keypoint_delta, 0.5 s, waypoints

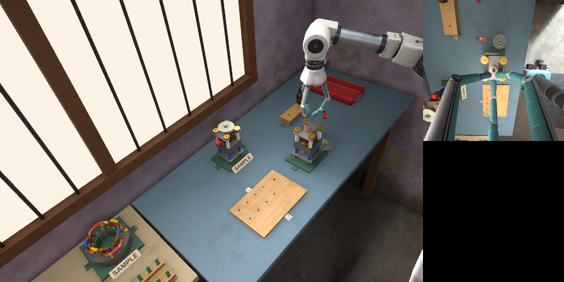R 260 763 908, 0 100 0, 27 0 -96, 11, tips 0 -12 200, 10 6 199, -10 6 199. Base. Camera 1004, -10 68 73, 99 15 0

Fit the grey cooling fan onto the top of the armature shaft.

R508503504500500518501500481t500489500i510506500m490506500 B500500500
